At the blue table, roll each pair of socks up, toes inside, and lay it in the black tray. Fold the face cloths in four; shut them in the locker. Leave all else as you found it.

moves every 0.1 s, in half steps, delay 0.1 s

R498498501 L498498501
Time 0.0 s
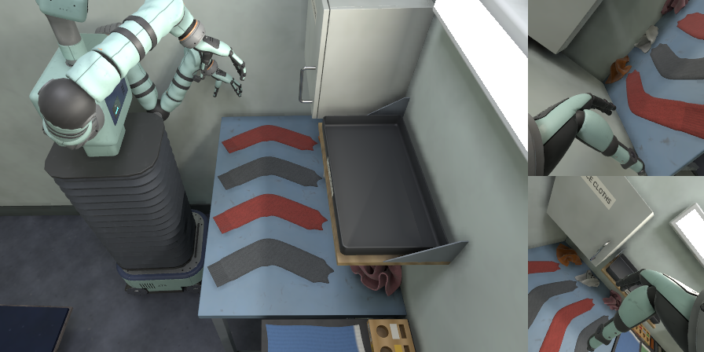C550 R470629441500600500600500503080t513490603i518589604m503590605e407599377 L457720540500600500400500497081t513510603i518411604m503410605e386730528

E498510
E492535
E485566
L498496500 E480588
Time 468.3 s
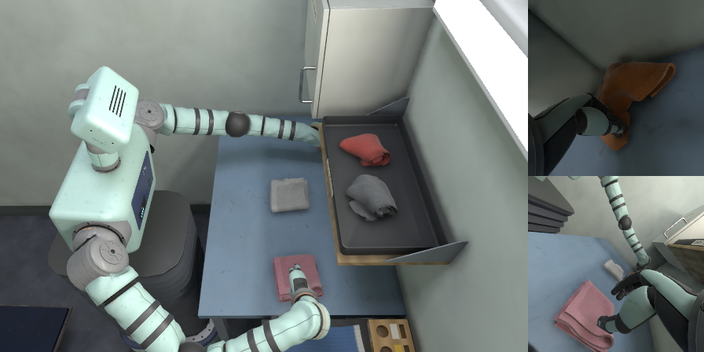C550 R514735348499596527496473596039t513513604i518565605m503566605e451716295 L557763504504600508450509414000t512459604i518461604m504463605e469706480

L496484502496500502500t503485493i498508496m500500498
L496480504496500502500t501509501i501491501m499487501
L496482504t502524501i502477501m499477501
L496486502498500502500t503522501i501479501m499480501
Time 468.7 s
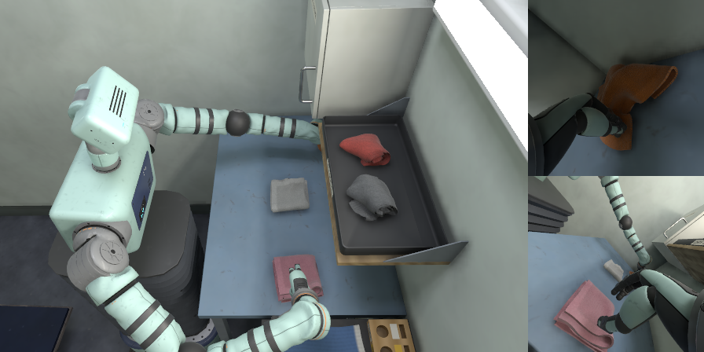C550 R515735348499596527496473596039t513513604i518565605m503566605e451716295 L558761504503600505450506414000t511459604i517459605m503459605e470704481

L496492502t501523500i500482500m501486500
R498496500 L496494502i499492499m501492499
L496494504498500500500m501495500
L496494504
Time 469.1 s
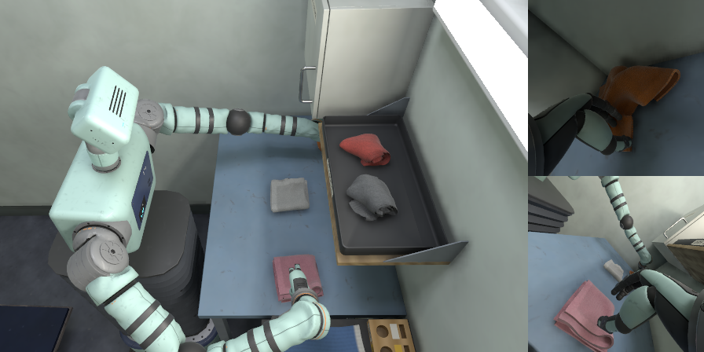C550 R514735348499596527496473596039t513513604i518565605m503566605e451716295 L558759504502600504450505414032t513483604i518437605m503439605e470703480

L494494503t500501500
L494494503
hold
L496496502
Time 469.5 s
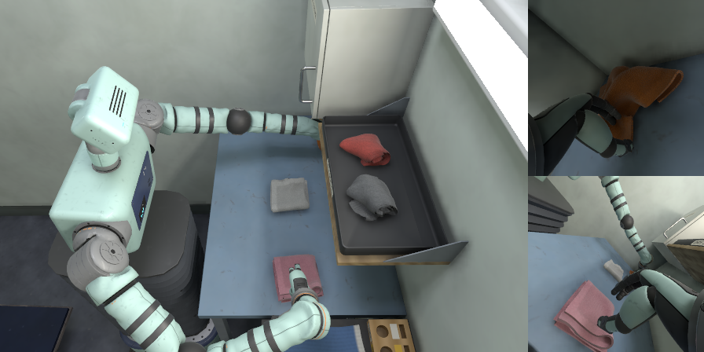C550 R514735348499596527496473596039t513513604i518565605m503566605e451716295 L558759505502600503450504414037t512486604i518436605m503436605e471702480

hold
hold
hold
L492494499
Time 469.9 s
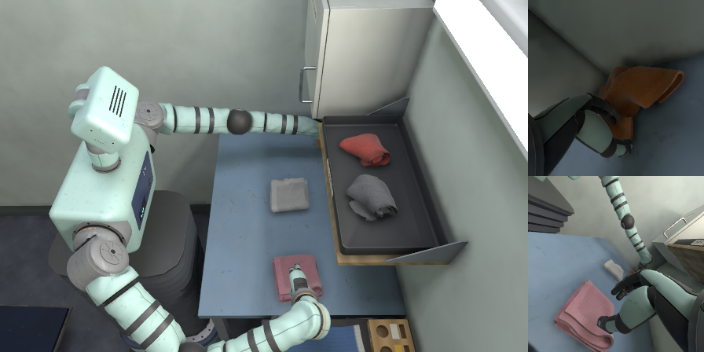C550 R515735348499596527496473596039t513513604i518565605m503566605e451716295 L558759506502600503450504414037t512486604i518436605m503436605e471702479

hold
L490500499
L486504501
L482504502
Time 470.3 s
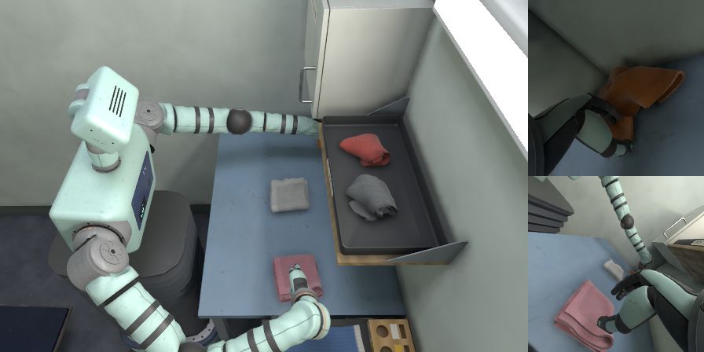C550 R514735348499596527496473596039t513513604i518565605m503566605e451716295 L558759506502600503450504414037t512486604i518436605m503436605e471702480

L482504500
L484504500502500500500
L484504500
L488500499500500498500
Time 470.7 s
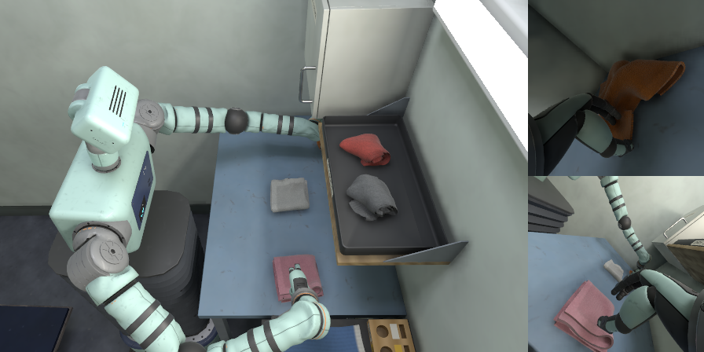C550 R514735348499596527496473596039t513513604i518565605m503566605e451716295 L555761506502600504450505414037t512486604i518436605m503436605e468706484

hold
hold
hold
hold
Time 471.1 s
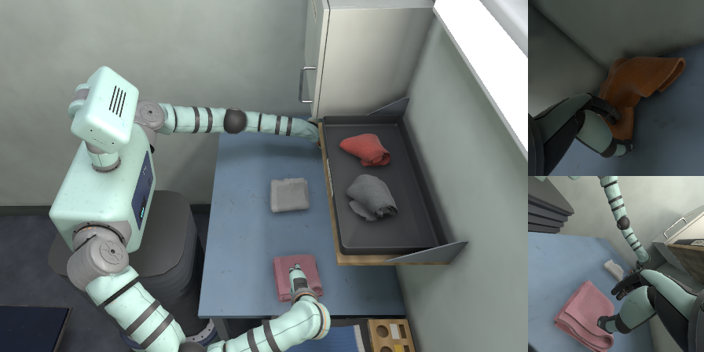C550 R514735348499596527496473596039t513513604i518565605m503566605e451716295 L554762506503600504450505414037t512486604i518436605m503436605e466708486

L498496500
hold
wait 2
L496498500
L496502500
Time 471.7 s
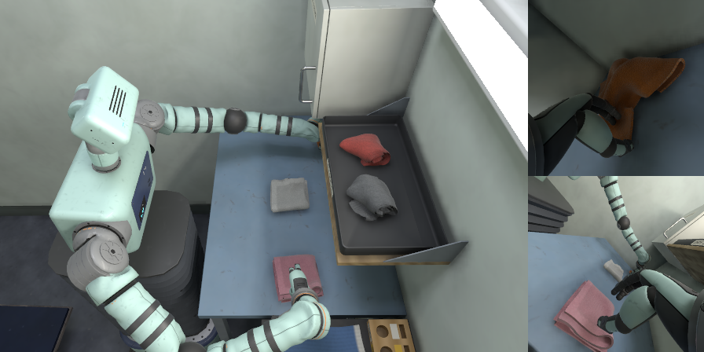C550 R514735348499596527496473596039t513513604i518565605m503566605e451716295 L555762506503600504450505414037t512486604i518436605m503436605e466707486

L496504500
L496504500
hold
hold
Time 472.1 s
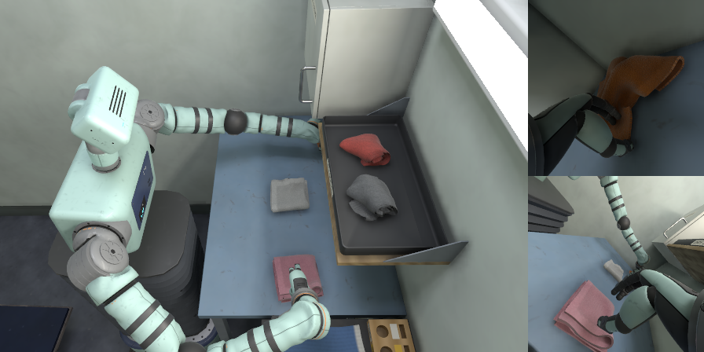C550 R514735348499596527496473596039t513513604i518565605m503566605e451716295 L555763506503600504450505414037t512486604i518436605m503436605e467707485

hold
hold
L494498499
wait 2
L496498500
hold
Li499500501
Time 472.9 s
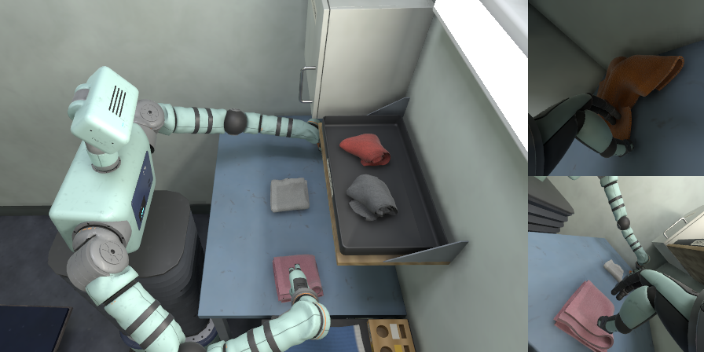C550 R514735348499596527496473596039t513513604i518565605m503566605e451716295 L555763506503600505450505414037t512486604i518436605m503436605e467707485

Lt500495501i500504501m500505500
L494500499t500495500
L494500497i500506500m500505500
L494500497t500495500i500507500m500505500
L494500497i500507499m500505500
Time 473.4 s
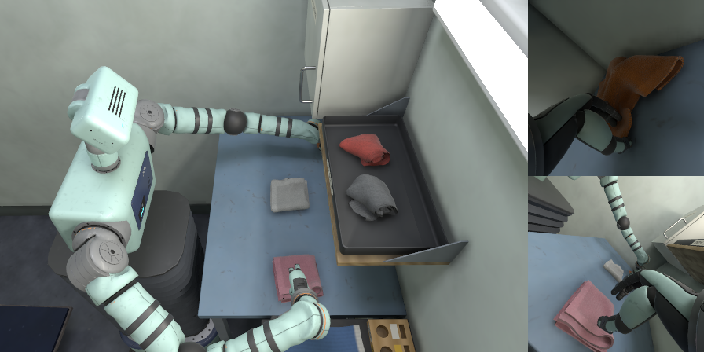C550 R514735348499596527496473596039t513513604i518565605m503566605e451716295 L554763506503600505450506414029t512481604i518440606m503440605e467708485

L494500497t500496500i500507499m500505500
L494500497t500495500i500507500m500505500
L494500497i500505500m500505500
L494500497t500496500i500505500m500505500
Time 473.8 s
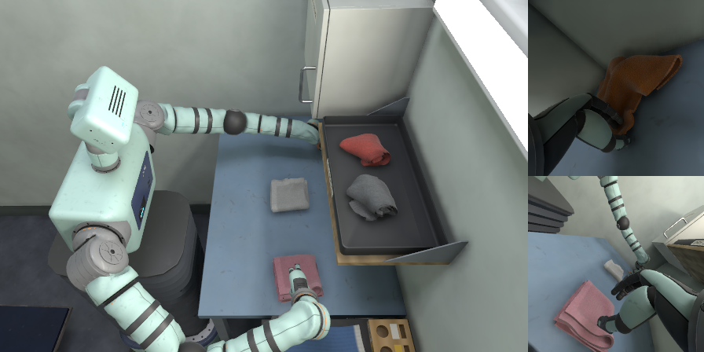C550 R514735348499596527496473596039t513513604i518565605m503566605e451716295 L554763505503600505450506414017t513476605i518447606m503446605e466708485

Lt500495500i500507500m500505500
L494500497t500495500m500505500
Lt500495500i500506500m500505500
L494502497t500495500i500508499m500505500
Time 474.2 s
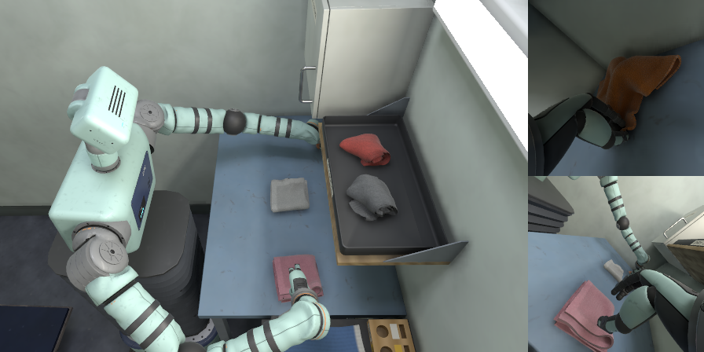C550 R514735348499596527496473596039t513513604i518565605m503566605e451716295 L554763505503600505450506414007t513471605i518453606m503452605e466708486

L494502497t500494500i500507498m500505500
L494502497t500494500i500507498m500505500
Lt500492499i499502499m500506499
Lt500497499m500504500
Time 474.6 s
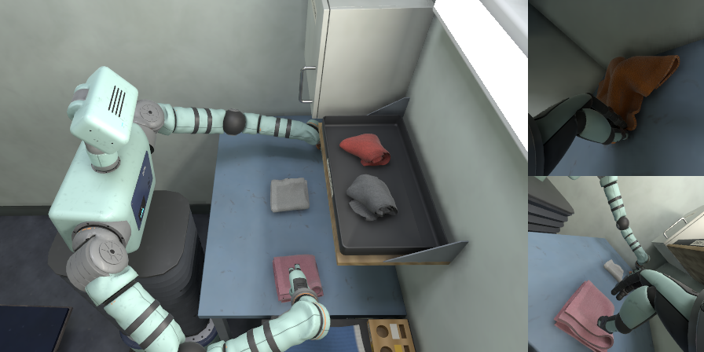C550 R514735348499596527496473596039t513513604i518565605m503566605e451716295 L554763504503600505450506414001t513470606i519457606m503456606e466709486

Lt501485495i498509497m501504498
Lt502475490i498516493m501507496
Lt504468484i497521490m501509494
Lt504469485
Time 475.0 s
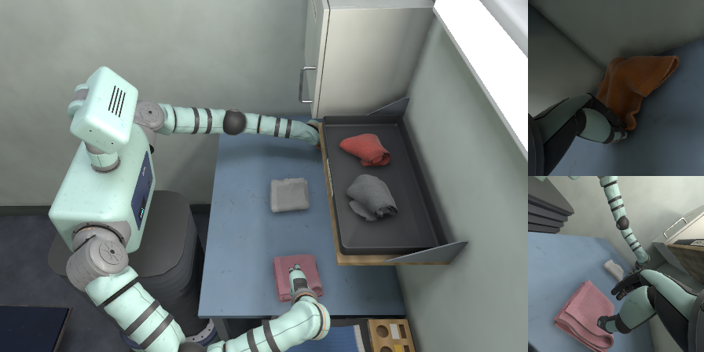C550 R514735348499596527496473596039t513513604i518565605m503566605e451716295 L554763504503600505450505414000t512467605i518457606m504458605e466709486

Li498520490
hold
Lt504479489m501505498
hold
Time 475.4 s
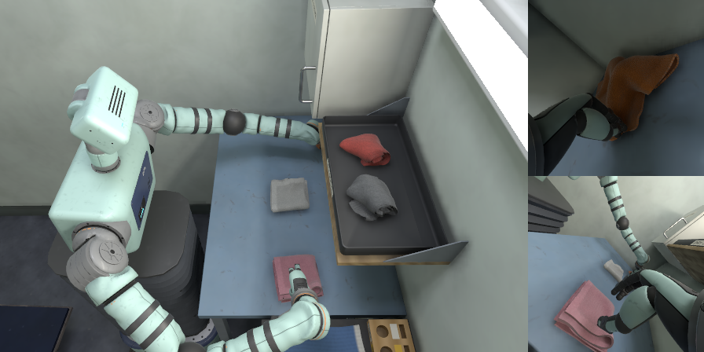C550 R514735348499596527496473596039t513513604i518565605m503566605e451716295 L554763504503600504450505414000t512458602i518462604m504462602e466709486

Lt504480489
hold
L496500502
L496496500502500500500
L494492499504500498500
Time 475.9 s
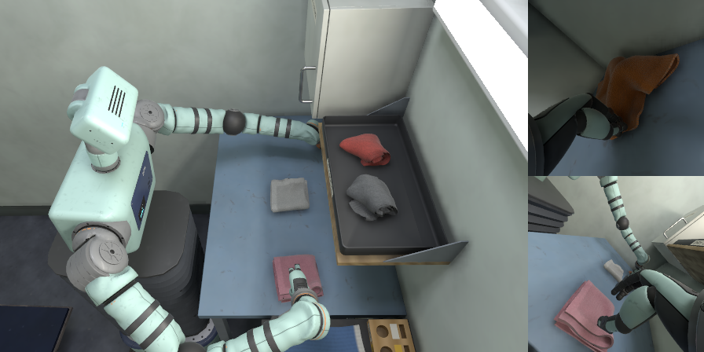C550 R514735348499596527496473596039t513513604i518565605m503566605e451716295 L554763504503600505450505414000t514458603i519460605m505462603e466709486

L494488499504500496500
L494484497506500497500
L494482497506500497500e499494506
L494484497504500496500t502479488
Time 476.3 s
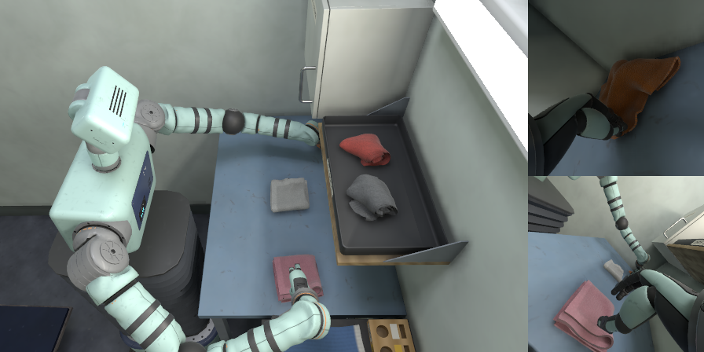C550 R515735348499596527496473596039t513513604i518565605m503566605e451716295 L553761504505599509450510414000t514458603i519460605m505462603e464710488

L492484495506502497500
L489484491509506495500
L487482489509508495500
L487482491509508495500t499499500i499502499m498498501
